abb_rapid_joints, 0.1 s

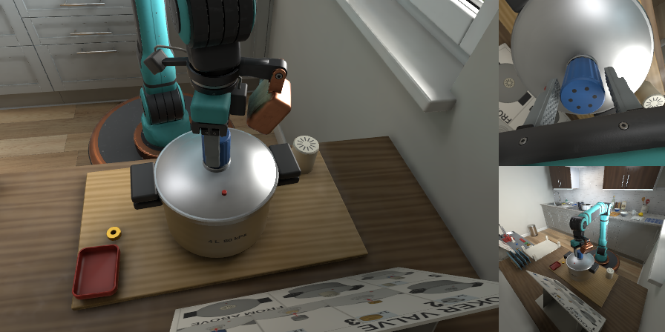R joints 9 4 88 0 88 -65, 689 -95 213, 0 0 -100, -83 56 0, 56. Camera 1046 -265 614, -55 37 -75, 50 86 6
MoveAbsJ [8.6,3.6,88.1,0.0,88.1,-64.6], vmax, fine, tool0;
g_MoveTo 56.5;

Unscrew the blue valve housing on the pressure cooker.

MoveAbsJ [8.6,3.6,88.1,0.0,88.1,-24.5], vmax, fine, tool0;
